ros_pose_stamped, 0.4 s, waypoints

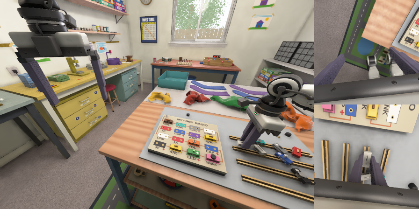R 357 -446 56, 1 0 -100, 85 -53 0, 19. L 486 147 277, 0 0 -100, 0 -100 0, 128. Base. Camera 157 -20 430, 83 -19 -53, -22 -97 0
right_pose: {position: {x: 0.3574, y: -0.4463, z: 0.0555}, orientation: {x: 0.874, y: 0.485, z: 0.002, w: 0.001}}
right_gripper: {position: 0.0191}
left_pose: {position: {x: 0.4863, y: 0.1465, z: 0.2771}, orientation: {x: -1.000, y: 0.000, z: -0.001, w: 0.000}}
left_gripper: {position: 0.1280}
base: {forward: 0.0000, left: 0.0000, turn_left: 0.000}

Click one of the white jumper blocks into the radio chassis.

right_pose: {position: {x: 0.4171, y: -0.4007, z: 0.0895}, orientation: {x: 0.874, y: 0.485, z: 0.001, w: -0.001}}
right_gripper: {position: 0.0001}
left_pose: {position: {x: 0.4865, y: 0.1467, z: 0.2769}, orientation: {x: -1.000, y: 0.000, z: -0.001, w: 0.000}}
